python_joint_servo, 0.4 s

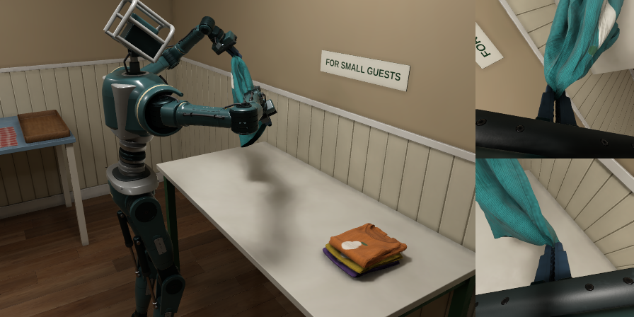R joints 97 61 -96 118 68 -44 -2, 528 -165 349, 63 42 -66, 77 -46 44, 3. L joints 105 31 -63 96 66 -98 -80, 555 128 577, 72 -6 -69, -45 71 -54, 5. Torso joints 502. Base. Camera -426 -1556 874, 46 80 -38, 86 -50 0
right.servo_j([1.687, 1.069, -1.680, 2.058, 1.191, -0.768, -0.041])
right.gripper.move(0.003)
left.servo_j([1.825, 0.545, -1.095, 1.671, 1.149, -1.712, -1.394])
left.gripper.move(0.005)
torso.move(0.502)
base.move(0.000, 0.000, 0.000)

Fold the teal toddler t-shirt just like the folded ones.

right.servo_j([1.816, 1.047, -1.669, 1.985, 1.410, -0.990, -0.303])
right.gripper.move(0.005)
left.servo_j([1.797, 0.564, -1.115, 1.681, 1.189, -1.776, -1.156])
left.gripper.move(0.000)
